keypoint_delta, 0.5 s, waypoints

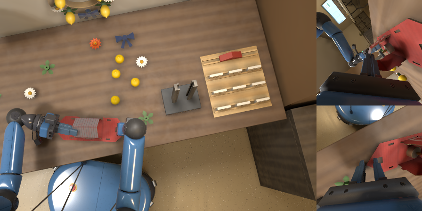R -140 1392 114, -24 97 5, -97 -24 4, 26. L -336 1326 105, 96 17 -22, 4 68 73, 1. Base. Camera 1410, -1 99 15, 100 1 0

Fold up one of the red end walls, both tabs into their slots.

R496490497493500510493497509 L500500500500504504500498498 B500500500
